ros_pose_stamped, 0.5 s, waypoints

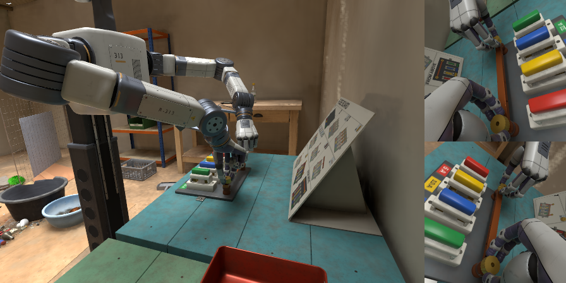R 516 -87 862, 0 0 -100, 16 99 -1, 19, tips 14 29 124, 24 63 125, 6 63 125, -10 41 57, -21 41 52. L 510 113 862, 0 1 -100, -35 94 1, 20, tips 17 -29 124, 24 -63 125, 6 -63 125, -10 -42 57, -22 -41 51. Base. Camera 734 -684 1138, -38 89 -25, 92 38 -5
right_pose: {position: {x: 0.5160, y: -0.0869, z: 0.8620}, orientation: {x: -0.082, y: -0.997, z: 0.002, w: 0.001}}
right_gripper: {position: 0.0195}
right_thumb: {thumb_x: 0.0135, thumb_y: 0.0287, thumb_z: 0.1239}
right_index: {index_x: 0.0240, index_y: 0.0632, index_z: 0.1250}
right_middle: {middle_x: 0.0058, middle_y: 0.0631, middle_z: 0.1245}
right_ring: {ring_x: -0.0102, ring_y: 0.0411, ring_z: 0.0568}
right_little: {little_x: -0.0214, little_y: 0.0405, little_z: 0.0516}
left_pose: {position: {x: 0.5103, y: 0.1126, z: 0.8618}, orientation: {x: -0.180, y: 0.984, z: 0.004, w: 0.001}}
left_gripper: {position: 0.0196}
left_thumb: {thumb_x: 0.0167, thumb_y: -0.0285, thumb_z: 0.1240}
left_index: {index_x: 0.0237, index_y: -0.0629, index_z: 0.1254}
left_middle: {middle_x: 0.0058, middle_y: -0.0634, middle_z: 0.1247}
left_ring: {ring_x: -0.0096, ring_y: -0.0416, ring_z: 0.0566}
left_little: {little_x: -0.0216, little_y: -0.0411, little_z: 0.0512}
base: {forward: 0.0000, left: 0.0000, turn_left: 0.000}

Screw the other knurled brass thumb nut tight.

right_pose: {position: {x: 0.5154, y: -0.0860, z: 0.8621}, orientation: {x: -0.332, y: -0.943, z: 0.003, w: 0.001}}
right_gripper: {position: 0.0050}
right_thumb: {thumb_x: 0.0184, thumb_y: 0.0467, thumb_z: 0.1189}
right_index: {index_x: 0.0223, index_y: 0.0537, index_z: 0.1221}
right_middle: {middle_x: 0.0056, middle_y: 0.0557, middle_z: 0.1216}
right_ring: {ring_x: -0.0100, ring_y: 0.0437, ring_z: 0.0552}
right_little: {little_x: -0.0209, little_y: 0.0405, little_z: 0.0513}
left_pose: {position: {x: 0.5120, y: 0.1122, z: 0.8618}, orientation: {x: 0.229, y: 0.973, z: 0.003, w: 0.003}}
left_gripper: {position: 0.0049}
left_thumb: {thumb_x: 0.0142, thumb_y: -0.0468, thumb_z: 0.1189}
left_index: {index_x: 0.0228, index_y: -0.0548, index_z: 0.1226}
left_middle: {middle_x: 0.0058, middle_y: -0.0559, middle_z: 0.1216}
left_ring: {ring_x: -0.0106, ring_y: -0.0426, ring_z: 0.0556}
left_little: {little_x: -0.0213, little_y: -0.0413, little_z: 0.0507}
base: {forward: 0.0000, left: -0.0001, turn_left: 0.000}
